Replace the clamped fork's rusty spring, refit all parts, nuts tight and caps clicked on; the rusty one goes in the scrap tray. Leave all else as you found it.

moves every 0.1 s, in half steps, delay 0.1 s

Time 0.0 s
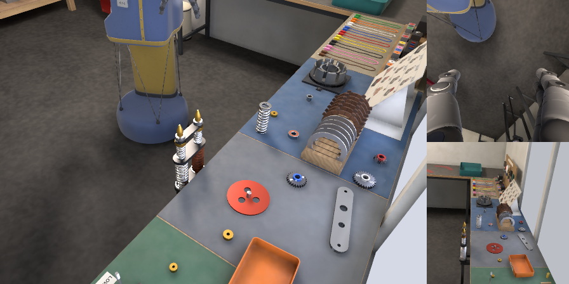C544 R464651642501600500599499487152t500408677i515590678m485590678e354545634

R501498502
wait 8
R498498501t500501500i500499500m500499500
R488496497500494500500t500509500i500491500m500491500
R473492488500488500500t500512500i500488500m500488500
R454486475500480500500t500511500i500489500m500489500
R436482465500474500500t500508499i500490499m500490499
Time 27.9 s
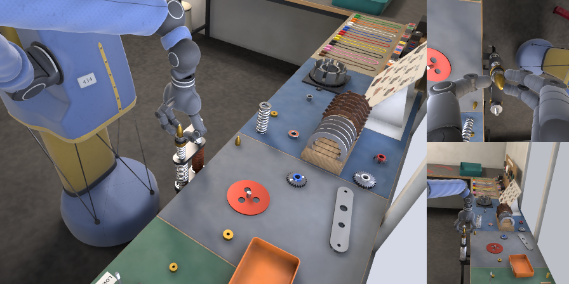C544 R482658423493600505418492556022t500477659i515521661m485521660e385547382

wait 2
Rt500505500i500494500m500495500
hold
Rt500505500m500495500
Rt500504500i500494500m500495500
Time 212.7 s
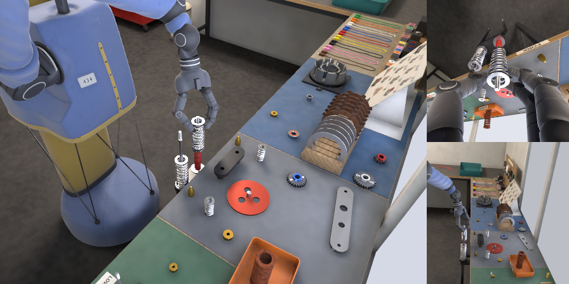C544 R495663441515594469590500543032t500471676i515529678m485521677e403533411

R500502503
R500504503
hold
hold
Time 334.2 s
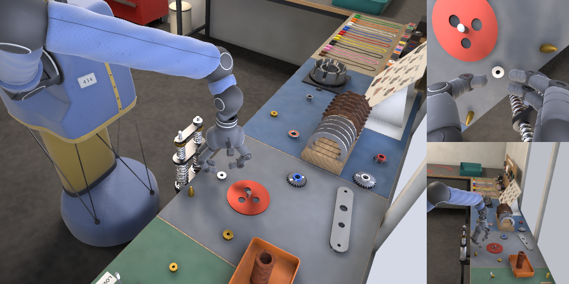C544 R514686415500600500401500490038t500469658i515530661m485530660e414558387

R500510500e507526480
R502526499e512546466
R500540497e516546471
R500542500e514534482
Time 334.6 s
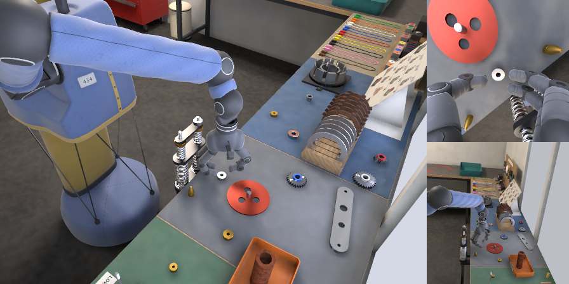C544 R515690414500600500401500490038t500469658i515530661m485530660e416563384

R501530504
R499518506
R500506503
hold
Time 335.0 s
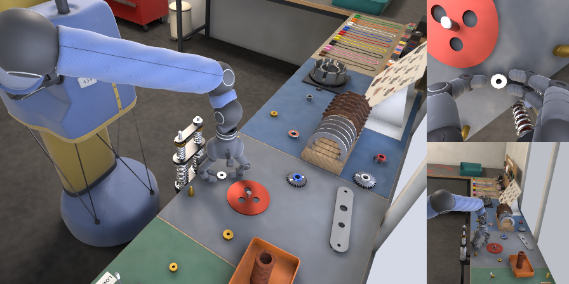C544 R515697415500600500401500490038t500469658i515530660m485530660e418568382

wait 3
Rt500506501i500495500m500495500
hold
Ri500495500m500495500
Ri500495500m500495500
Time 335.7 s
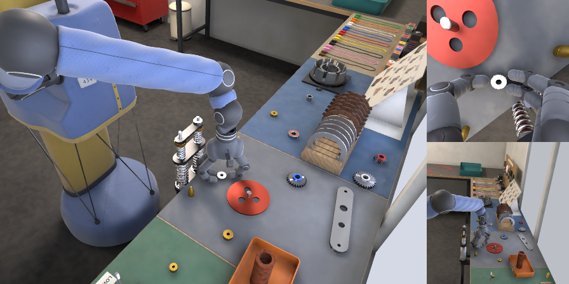C544 R515697414500600500401500490031t500473659i515527660m485527660e418568382

Rt500502500i500495500m500495500
Ri500495500m500495500
Rt500503500i500495500m500495500
Rt500500499i500495500m500500499
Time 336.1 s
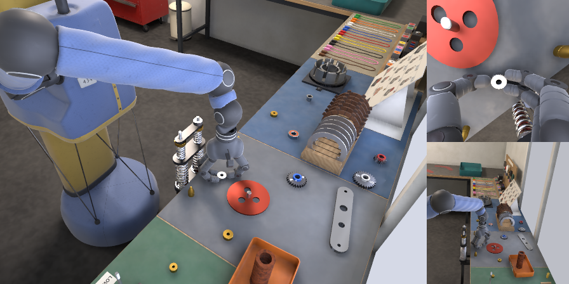C544 R515697414500600500401500490023t500475659i515521660m485521660e418568382

Ri500499500m500499500
Rt500502499i500499499m500498499
Rt500505498i500498498m500495498
Rt500504499m500497499
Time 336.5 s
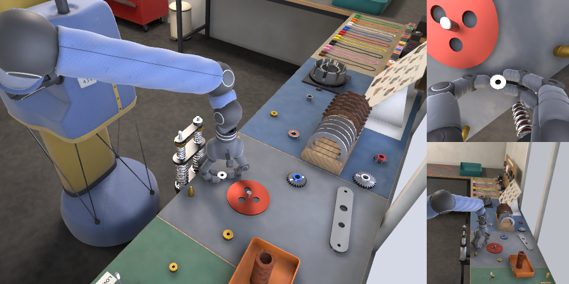C544 R515697414500600500401500490022t500475658i515519660m485520660e418568382

R500490503
R500476503t500504499i500497499m500497499
R497456502500498500500t500505498i500496498m500495498
R492436503500492500500
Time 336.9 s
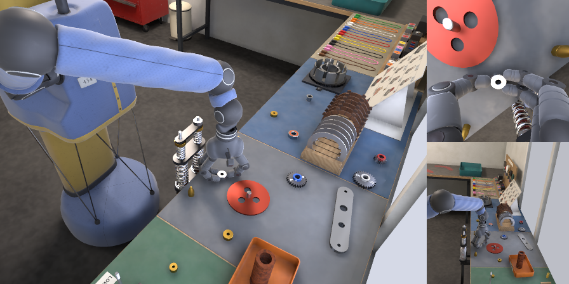C544 R515695414500600500401500490021t500476658i515519660m485520660e417567382

R486422505500480500500t500505498i500495498
R479414508500464500500t500506498m500494498e464446522
R467416512500444500500i500494498e455438526
R455422513500428500500e448440524
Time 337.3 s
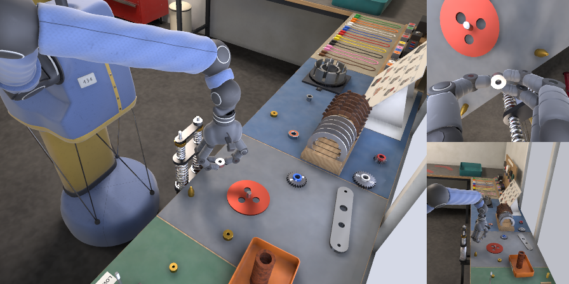C544 R512679415500600500404500474020t500477658i515519660m485520660e410557385

R450426513500418500500e444442525
R450428513501414502500
R448430514500414503500
R448430514498416501500
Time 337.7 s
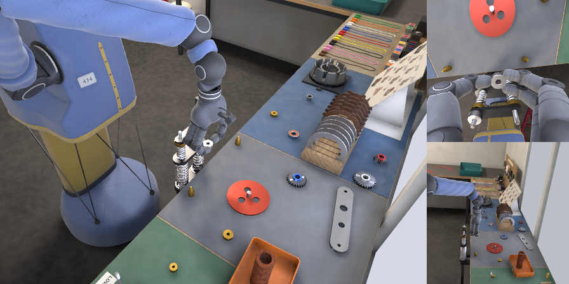C544 R501663417501600500436500423019t500477658i515519660m485519661e397543391

R451430514501416502500e438450534
R451430514501414502500e439452538
R451434514500416503500e445472516
R452440513500422503500e458504474
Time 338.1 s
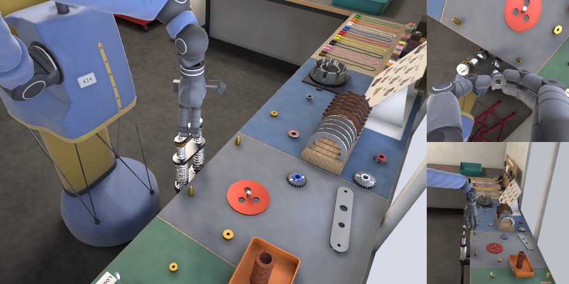C544 R490648420501600500496500400019t500477658i515519660m485519661e382532399

R460466510501432502500e475530446
R469506508501444502500e490532453
R479530508500464503500e500522473
R492532506498484501500e507516482
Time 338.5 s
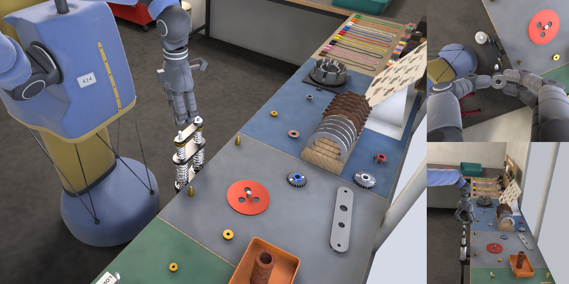C544 R481642422501600500547500412019t500477658i515519660m485519661e374535391

R498524504e509512486
R500510503e506508491
Re502504496
hold
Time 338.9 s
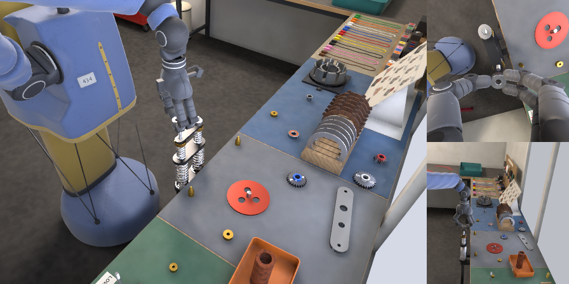C544 R480647422500600499553499416019t500477658i515519660m485519661e375537389

Ri500494497m500493497
hold
hold
R504512505
R508526507
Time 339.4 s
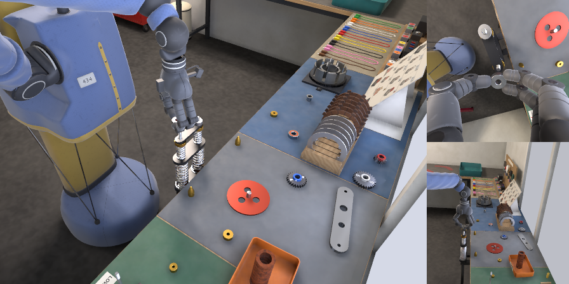C544 R480647422500600500553499415019t500477658i515519660m485519661e375537389

R506532508501500502500
R502530506
R500518503
R500502503
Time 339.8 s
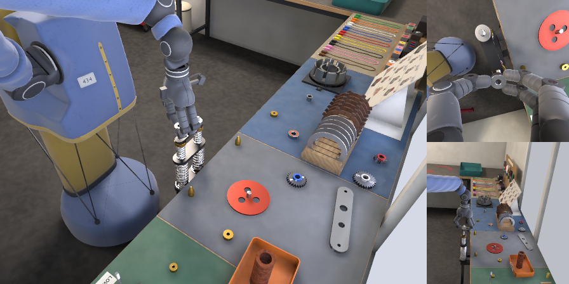C544 R481654423499600500553500415019t500477658i515519660m485519661e379540387

hold
hold
R500498503
R500502503
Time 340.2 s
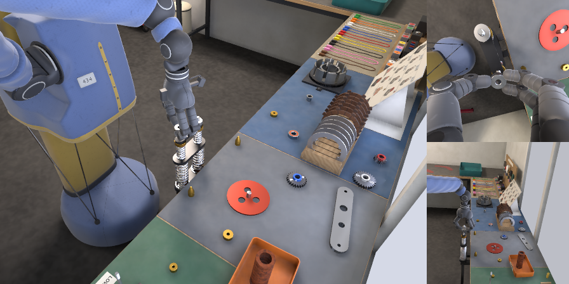C544 R481655423500600500553500415019t500477658i515519660m485519661e379540387

R500506503499502498500
R500506503
R500506503
R500506503
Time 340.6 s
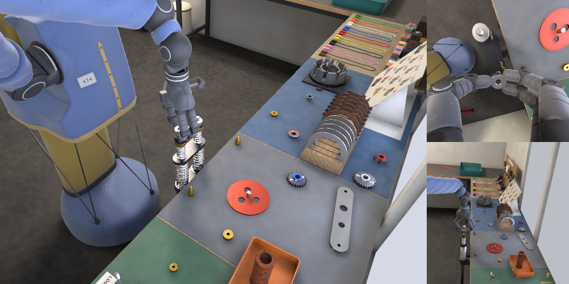C544 R481656423500600500553500415019t500477658i515519660m485519661e380541386

R500506503
R500506503
R498506504
R498506504
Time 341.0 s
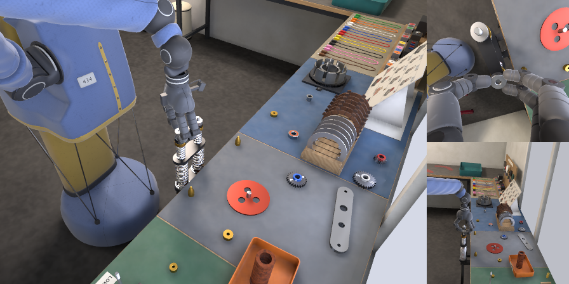C544 R481658423500600500553500415019t500477658i515519660m485519661e381542385

R500506503
R500508503
R500508503
R500506503
